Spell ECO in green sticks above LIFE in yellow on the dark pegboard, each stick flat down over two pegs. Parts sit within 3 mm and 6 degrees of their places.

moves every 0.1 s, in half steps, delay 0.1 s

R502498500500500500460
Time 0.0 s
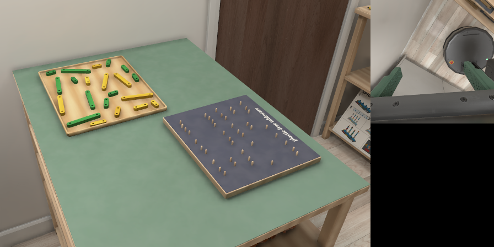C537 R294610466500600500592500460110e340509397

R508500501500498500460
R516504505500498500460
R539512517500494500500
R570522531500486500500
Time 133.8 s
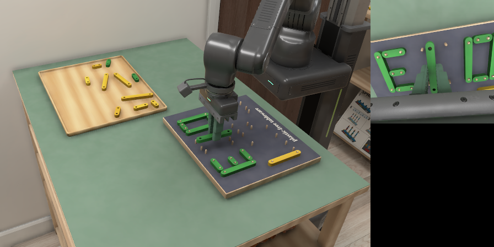C537 R524651440500600500457499590012e568537500

hold
hold
R500498504
hold
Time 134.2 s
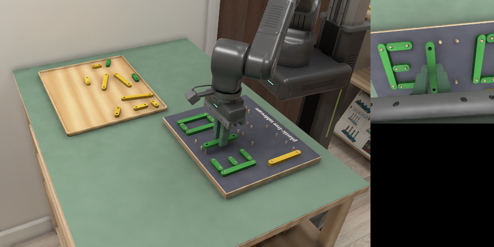C537 R526653439500600500453500588012e570538498

R502498502
hold
R500500502
R500506502
R500512502
R500514502
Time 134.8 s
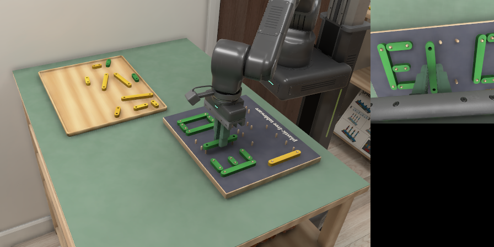C537 R526653439500600500454500589012e570538498

R500514502
R500516502
R502514502
hold
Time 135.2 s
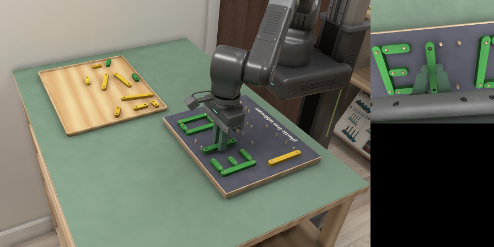C537 R526657439500600501453499589012e569540496

hold
R502498502498500500511
hold
hold
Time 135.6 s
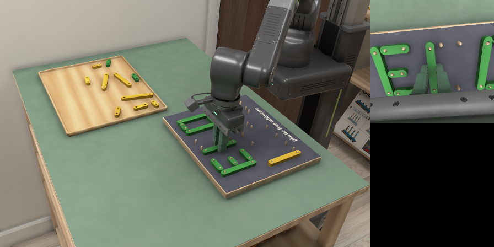C537 R526658439500600500453500589012e569540496

hold
hold
R500498502
R500496502
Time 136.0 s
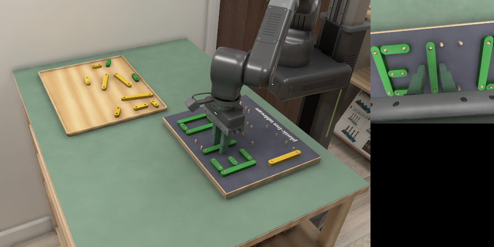C537 R526658439500600500453500588023e569540496

R500480502
R498464504
R495464510500498500500
R486476523500494500500
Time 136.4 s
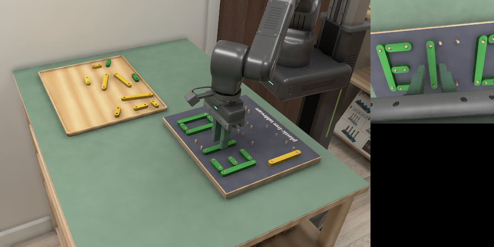C537 R525653439500600500453500588023e570538498

R463484551500486500500
R443486578500480500500
R429492599500476500500
R423494605500472500500
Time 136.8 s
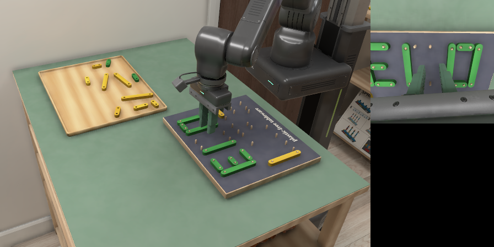C537 R516650452500600500443500582023e566534504

R423498607500470500500
R421498608500472502500
R421498608502472502500
R421498608502470500500
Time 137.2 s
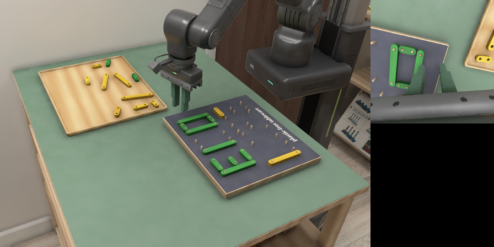C537 R498650475500600499427500568023e557531515

R421498608500472500500
R421498608500472502500
R423498605502472502500
R423498605502472500500
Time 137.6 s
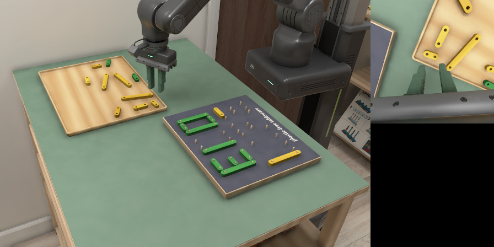C537 R480649499500600500413500550023e546531526

R421498608500470500500
R421498608500470502500
R421498606500472502500
R423500605502472500500
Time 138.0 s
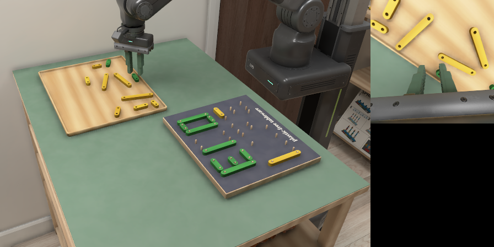C537 R463649522500600500405500530023e536533537

R423500605502472500500
R423502603500472502500
R428506597500474502500
R438510584500476502500
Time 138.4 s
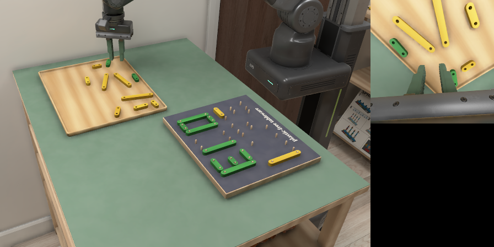C537 R445650545500600500400500509023e524540548

R460516557500484502500
R480518529502492500500
R495510508
hold
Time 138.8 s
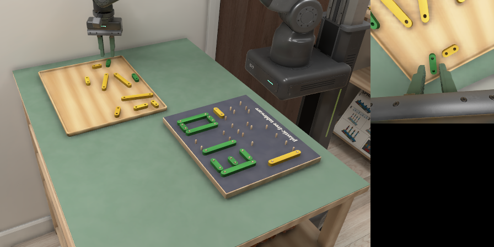C537 R437654556501600500400501498023e517547554

hold
hold
hold
R502514500
R502530500
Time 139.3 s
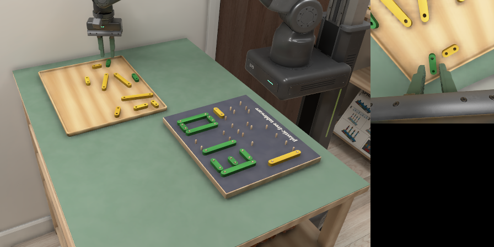C537 R437654556500600500400500498023e517547554

R502534500
R502528500
R502516500
hold
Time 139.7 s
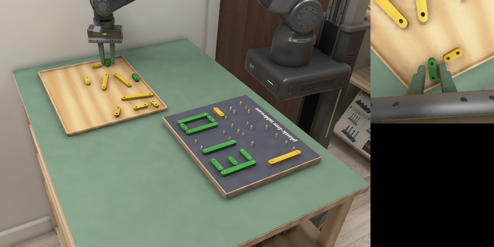C537 R437661556500600500400500498023e514551554

hold
R502498500498500502476
hold
R502498500500500500500
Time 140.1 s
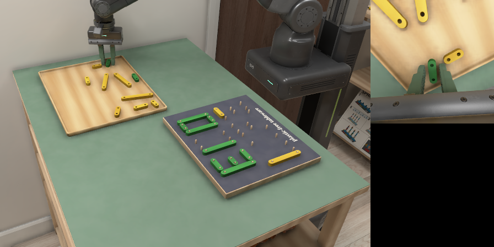C537 R437661556500600500400500498023e514551554

hold
hold
hold
R502478500
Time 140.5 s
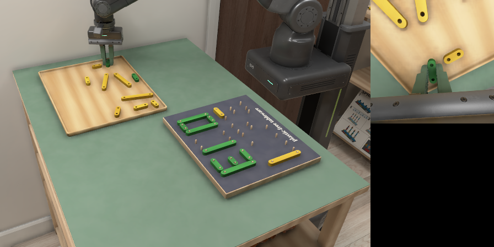C537 R437661556500600500400500498013e514551554

R504458498
R507452491
R517458479500498500500
R533464452500494500500
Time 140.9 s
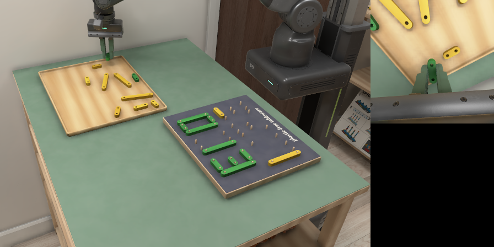C537 R438654555500600500400500498013e517547554

R551472424500490500500
R564484405500488500500
R569492397500488500500
R571498395500488498500
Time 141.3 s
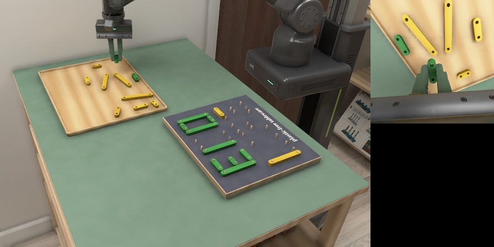C537 R449649537500600500400500491013e525540547

R571498395500488498500
R569498395500488500500
R571500397500488500500
R571500397498488500500
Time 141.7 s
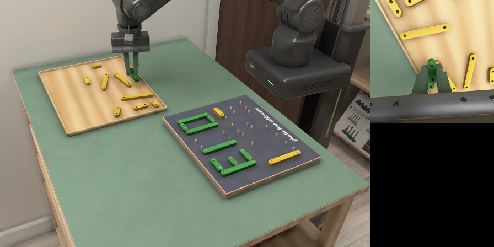C537 R464649514500600501402500481013e535535535

R569498397498488500500
R569498397500488500500
R569498397500488500500
R569498397498488498500
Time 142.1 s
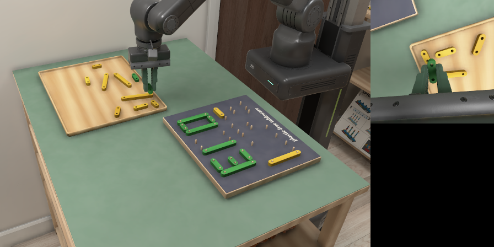C537 R480649491499600501404500472013e544533525

R569498397498488498500
R569500397500488500500
R569500397500488500500
R569500399498488500500
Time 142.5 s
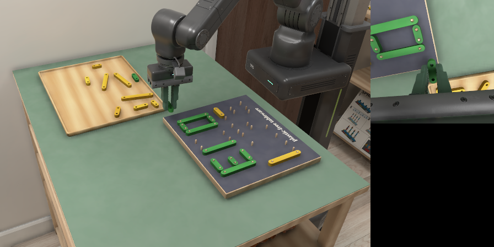C537 R495649467500600501407500464013e553534514

R569500399498488500500
R564504407500488500500
R555510420500490500500
R537514447498494498500
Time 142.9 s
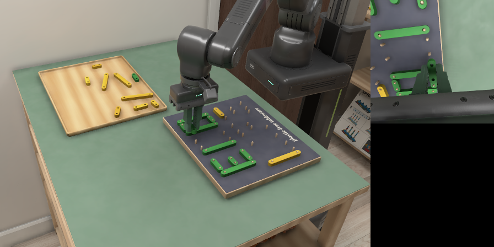C537 R509650446499600501411500455013e561538503

R520514473
R507508491498498500500
hold
hold
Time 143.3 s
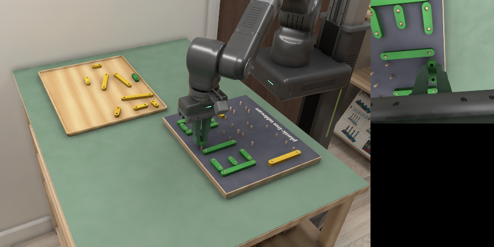C537 R513653440500600500412500453013e563541498

hold
hold
hold
R498498504
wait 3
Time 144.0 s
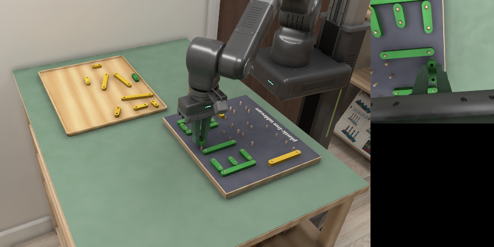C537 R513653440500600500412500453013e563541498

R502502504
R502508504
R502514502
R500514502
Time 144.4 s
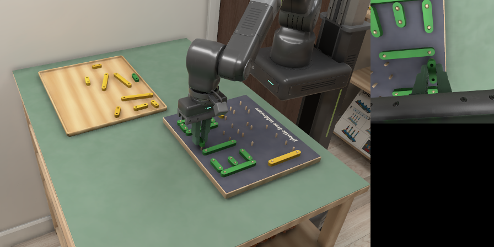C537 R513654440500600500412500453013e563542498

R500514502
R500514502
hold
hold
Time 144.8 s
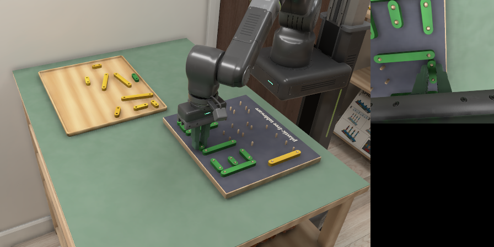C537 R513658440500600500412500453013e562543497

hold
R502498504500502500511
hold
hold
hold
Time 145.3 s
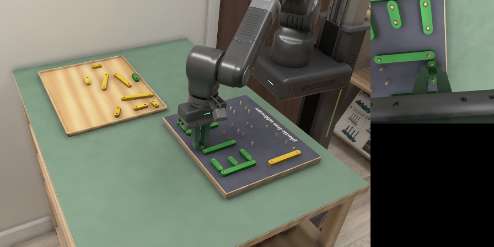C537 R513658440500600500411500454013e562543497

R500498502
hold
R500490502
R502472502
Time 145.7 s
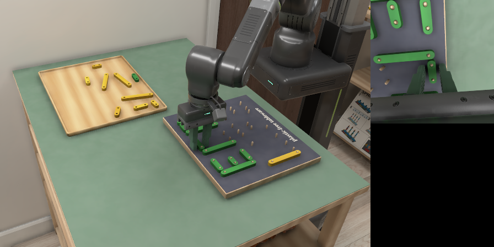C537 R513658440500600500411500454024e562544497

R498462506
R495468514
R482480537
R466486564
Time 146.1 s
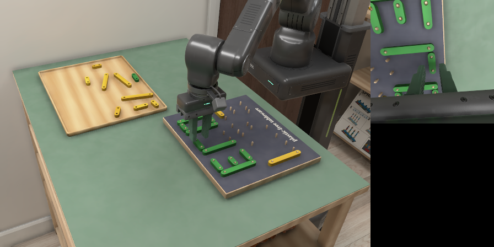C537 R512651442500600500411500454024e563540499

R454488587
R449494600500502500500
R445496606
R445498606500502500500
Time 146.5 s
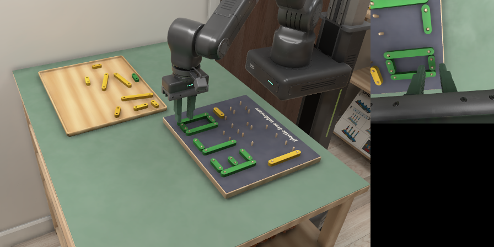C537 R501650461500600500411500455024e558535508

R445498606
R445498606500502500500
R445498606
R445498606502502502500
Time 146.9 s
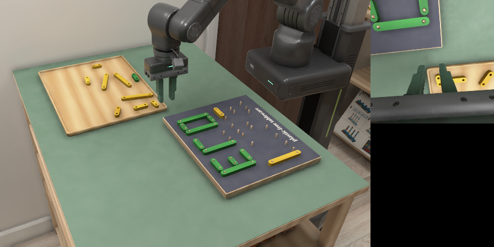C537 R489649485500600499410500456024e551531520

R445498604502502502500
R445498604500502500500
R445498606500502500500
R445500606
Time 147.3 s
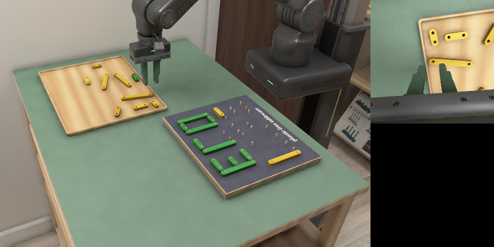C537 R476649508500600499410500457024e544530530

R447504600
R452508591500502500500
R465514571
R479518542502502502500
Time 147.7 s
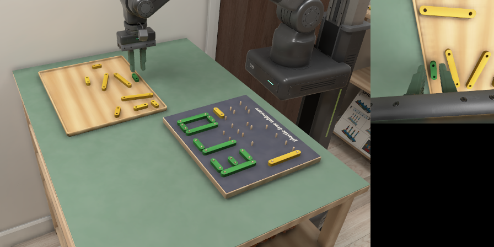C537 R465651529500600499409500458024e536532540

R491514519
hold
hold
R502500500
R502500500
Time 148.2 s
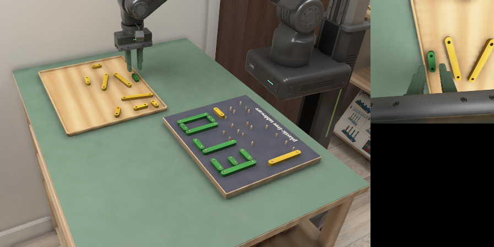C537 R463654532500600500409500458024e532534542

hold
hold
R504498498
hold
hold
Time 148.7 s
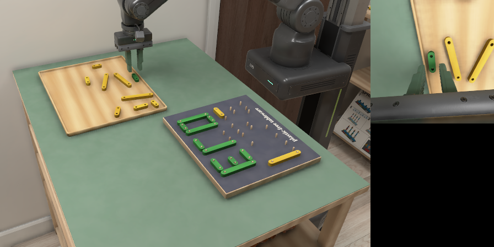C537 R463654532500600500409500458024e532534542

hold
R508502503505500488500
R515504507510500475500
R519506509516500465500
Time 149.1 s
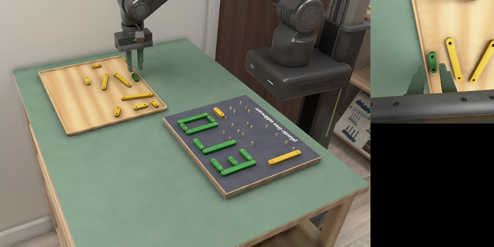C537 R464654532503600502409504458024e531535542

R525506510519500457500
R521506509519500461500
R517506507514500471500
R512508505507500483500
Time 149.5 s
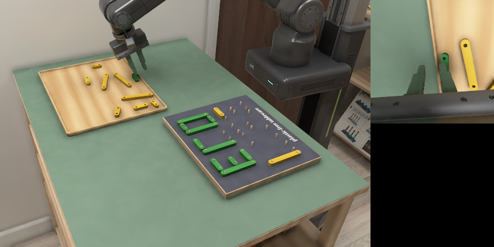C537 R468656534531594515415535461024e523545538

R508510505
R504508502
R500504500
R494504496
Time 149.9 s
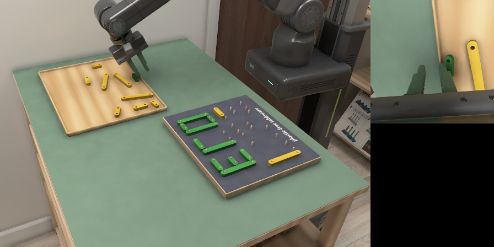C537 R469657535538591518417542462023e520549537

R490504495
R492504495
R494504496
R498496498497500508500
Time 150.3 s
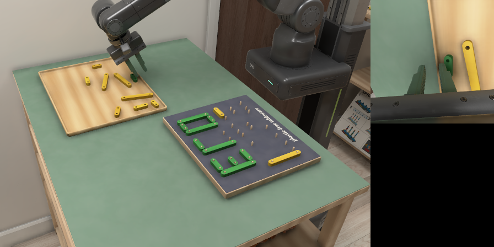C537 R468657534539591518418542462023e519550537

R500488498493500517500
R493484490486500529500
R483488481481500541500
R480492475481500543500
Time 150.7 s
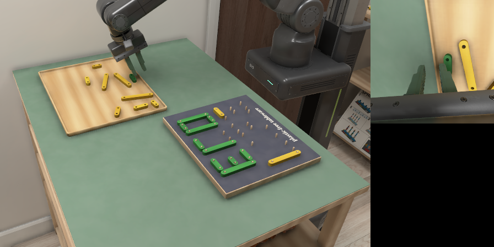C537 R466656533527595512413530460024e524544538

R480496475483500539500
R487498485488500525500
hold
hold
